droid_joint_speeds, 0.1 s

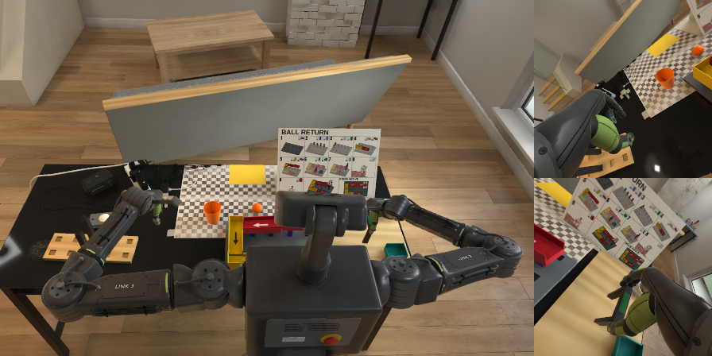R joints 72 77 -87 123 48 -56 59, 441 -305 144, -1 3 -100, 100 0 -1, 71, tips 15 4 125, 24 90 125, 6 90 125, -9 40 58, -21 40 53. L joints 103 97 -102 121 72 -58 28, 402 422 227, 1 0 -100, -100 0 -1, 19, tips 15 -23 124, 15 -70 125, 7 -43 74, -10 -40 66, -22 -39 59. Torso joints 384. Base. Camera -424 151 1247, 70 -6 -71, -4 -100 5

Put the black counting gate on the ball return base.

[0.40, -0.44, -0.41, 0.59, -0.36, -0.59, 0.96, 0.41, 0.000, 0.000, 0.000, 0.000, 0.000, 0.000, 0.000, 0.000, 0.000, 0.000, 0.000, 0.000, 0.000, 0.000, 0.000, 0.02, 0.00, 0.02, 0.00, 0.02, -0.03, -0.01, 0.80, 0.000, 0.000, 0.000, 0.000, 0.000, 0.000, 0.000, 0.000, 0.000, 0.000, 0.000, 0.000, 0.000, 0.000, 0.000, -0.010, 0.000, 0.000, 0.00]
